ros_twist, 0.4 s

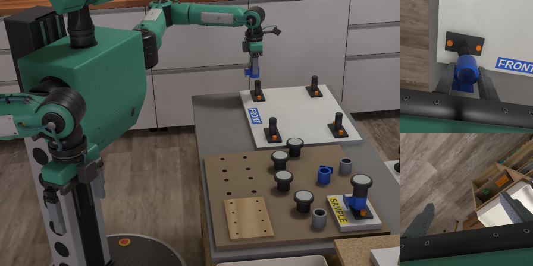R 423 -511 331, 0 0 -100, 0 100 0, 110. L 291 687 141, 0 0 -100, 51 -86 0, 37. Base. Camera 1037 -1128 942, -42 77 -48, 89 46 -5

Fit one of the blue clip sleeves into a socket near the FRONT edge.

right_twist: {linear: {x: 0.000, y: 0.000, z: 0.000}, angular: {x: 0.00, y: 0.00, z: 0.00}}
right_gripper: {position: 0.110}
left_twist: {linear: {x: -0.009, y: 0.007, z: -0.003}, angular: {x: 0.00, y: 0.00, z: 0.00}}
left_gripper: {position: 0.026}
cmd_vel: {linear: {x: 0.000, y: 0.000}, angular: {z: 0.000}}
